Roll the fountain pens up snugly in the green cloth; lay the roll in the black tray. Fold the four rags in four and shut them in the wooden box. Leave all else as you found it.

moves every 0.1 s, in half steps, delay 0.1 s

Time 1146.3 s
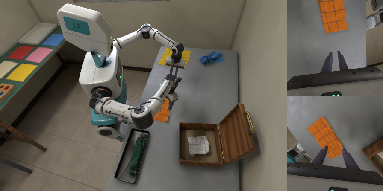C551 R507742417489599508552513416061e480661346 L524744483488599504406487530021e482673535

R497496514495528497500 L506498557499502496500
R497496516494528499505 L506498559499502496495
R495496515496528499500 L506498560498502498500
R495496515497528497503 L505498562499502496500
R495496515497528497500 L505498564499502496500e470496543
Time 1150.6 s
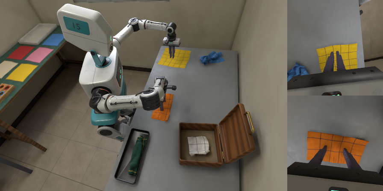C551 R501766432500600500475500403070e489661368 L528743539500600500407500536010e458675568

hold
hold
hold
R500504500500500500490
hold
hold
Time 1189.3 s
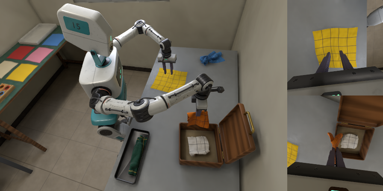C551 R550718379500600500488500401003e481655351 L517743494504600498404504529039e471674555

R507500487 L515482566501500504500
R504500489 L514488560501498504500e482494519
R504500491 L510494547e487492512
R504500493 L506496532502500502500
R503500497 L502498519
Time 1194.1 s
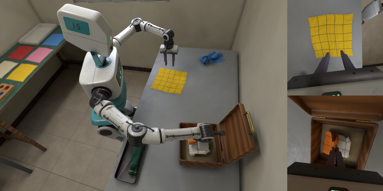C551 R550749352503597526489526404003e473675332 L520739511500600499404500529046e464673562

R497518477509500498500
R496516479508500500500
R498514481506500499500
R499514484504500499500
R497512485504502499500
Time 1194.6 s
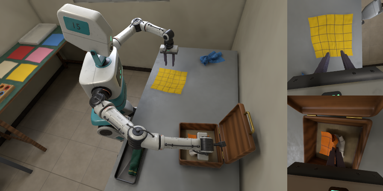C551 R549754346504594533489533406003e472679331 L520739511500600499404500529046e464673562

R498508489504500499500
R500506490504500499500
R499506494
hold
R500500498
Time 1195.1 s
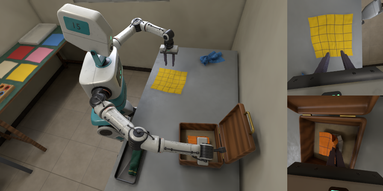C551 R548757343505593537489537408003e472682331 L520739511500600499404500529046e464673562

R500500498
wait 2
R500500500500500500509
R500498498500500500519
hold
R498496498500500500526
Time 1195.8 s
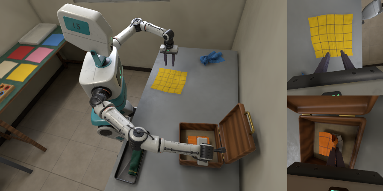C551 R548757342505593537489537408003e472682331 L520739512500600499404500529046e464673562

R499496496
R499496494500500500512
R499494494
R498492491
R499488485491500502500
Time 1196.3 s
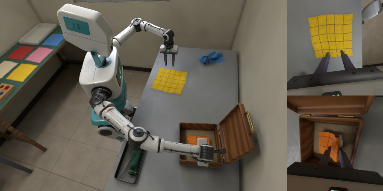C551 R548756341505593537489537408034e472682331 L520739511500600499404500529046e464673562

R498484481483500503500
R498484489485500503500
R499486496489500502500
R498484498487500501500
R499474496483500503503e498472502
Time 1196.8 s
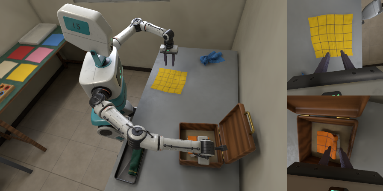C551 R548752338503596527489527404034e472678331 L520739512500600499404500529046e464673562

R500466498481500502500e503464507
R502462500481500502506
R503458505483500503500
R507456514489500504504
R512452521491500502500
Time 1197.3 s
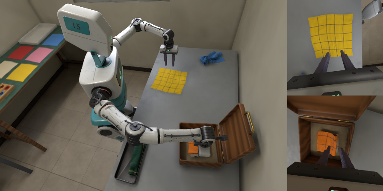C551 R548743338502599510488510401040e472670332 L520739511500600499404500529046e464673562

R517450526492500500504
R518448528492500500500
R520452531491500502500
R517462528
R512474519496500501500
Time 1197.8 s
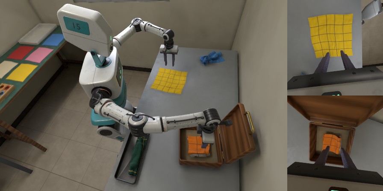C551 R552729345500600502488502401048e477664340 L520739511500600499404500529046e464673562

R507486508
hold
hold
hold
R496498509500496500500
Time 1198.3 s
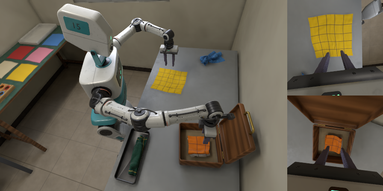C551 R554725347500600500488500401048e479662344 L520739511500600499404500529046e464673562

R492496519500494500500
R490492529500492500500
R488492536500490500500e491484496
R484490546500486500500e491482496
R481488553500484500500e491484496
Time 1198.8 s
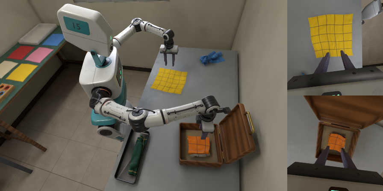C551 R551724354500600500495500400048e478660342 L520739511500600499404500529046e464673562

R477490562500480500500e491486496
R475490568502478500500e494488499
R474490574502478500500e501486506
R475490579500478500497
R475494581500476500500
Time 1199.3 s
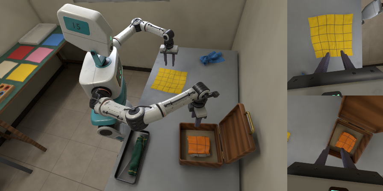C551 R544721373500600500515500401048e476656342 L520739511500600499404500529046e464673562

R475498579502476502500
R475500579502476502500
R475502579502476500500e511490523
R477504581502476500500e513488527
R479506581500474500500
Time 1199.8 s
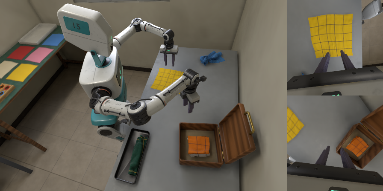C551 R537721395500600500537500407045e478654347 L520739511500600499404500529046e464673562

R481510582500474500500
R481512580500476500500
R479514579502476500500
R479516581502476500500e519498545
R481518582500476500500e518498551
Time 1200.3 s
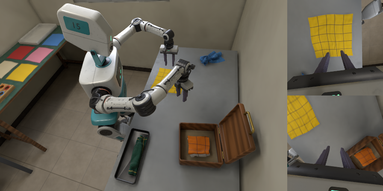C551 R531724417500600500558500419045e483653357 L520739511500600499404500529046e464673562

R479518579500476500500e518502551
R479520579502476500500e518506551
R479520577502476500500
R478520577500476500500
R476522577500476500500
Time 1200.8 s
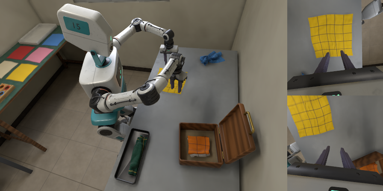C551 R525729439500600500576500434045e488654372 L520739511500600499404500529046e464673562

R474524574502476500500
R473524570502478500500e507510553
R471526568500480498500e504508550
R470530563500482498500e504512550
R473530558502484500500e504516548
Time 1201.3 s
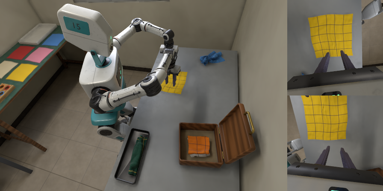C551 R517736458500600500588500452045e490658387 L520739512500600499404500529046e464673562

R477528548500486500500
R479524541500488500500
R481520533502490500500
R486516526502492500500
R490512518500494500500
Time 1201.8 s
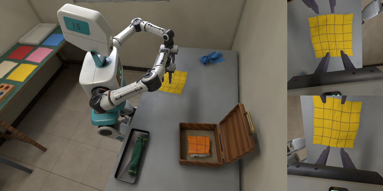C551 R511743470500600500593500463045e491662398 L520739512500600499404500529046e464673562

hold
R500502502
hold
R500500500
R500500500 L502502500
R500510500 L503514503
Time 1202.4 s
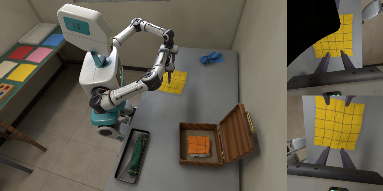C551 R510744472500600500593500464045e491663400 L520739512500600499404500529046e464673562

R500522502500502500500 L507530506502502500500
R501534504500504500500 L512544509
R503540507 L516554512500502500500
R501544506500504500500e501518513 L516558514
R501544506500504500500 L516558514500502500500
